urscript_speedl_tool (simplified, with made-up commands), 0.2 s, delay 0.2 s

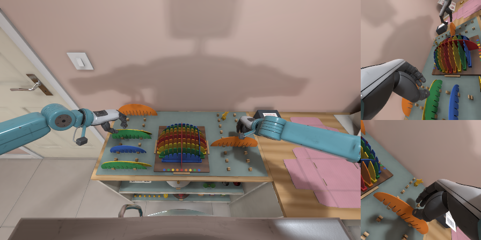R 286 582 373, 0 100 0, 1 0 100, 17, tips 15 31 124, 21 63 126, 4 63 126. L -261 513 355, 9 99 10, -69 13 -71, 20, tips 15 -29 124, 22 -65 126, 4 -64 125. Base. Head 0 52. Camera 726, 0 79 62, 100 0 0

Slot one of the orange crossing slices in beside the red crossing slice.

right: speedl(in_tool([0.000, 0.000, 0.000, 0.00, 0.00, 0.00]), a=5)
right: rq_move(208)
right: set_thumb([0.000, 0.000, 0.000])
right: set_index([0.000, 0.000, 0.000])
right: set_middle([0.000, 0.000, 0.000])
left: speedl(in_tool([-0.005, 0.004, 0.000, 0.02, 0.00, -0.01]), a=5)
left: rq_move(201)
left: set_thumb([0.000, 0.000, 0.000])
left: set_index([0.000, 0.000, 0.000])
left: set_middle([0.000, 0.000, 0.000])
set_base([0.000, 0.000, 0.00])
set_head([0.00, 0.00])
